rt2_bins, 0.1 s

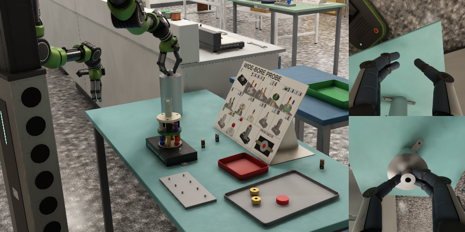R 621 170 967, -1 0 -100, -100 10 1, 20, tips 0 -18 144, 12 19 146, -12 19 146. L 373 392 855, 0 -1 -100, 64 77 0, 30, tips 0 24 145, 12 -23 146, -12 -22 146. Base. Camera -608 -1484 1511, 56 75 -34, 79 -61 -5

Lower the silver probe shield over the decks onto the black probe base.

0 128 128 128 128 128 128 245 128 128 128 128 128 128 128 128 128 128 128 128 128 128 128 195 128 128 128 128 128 128 128 128 128 128 128 128
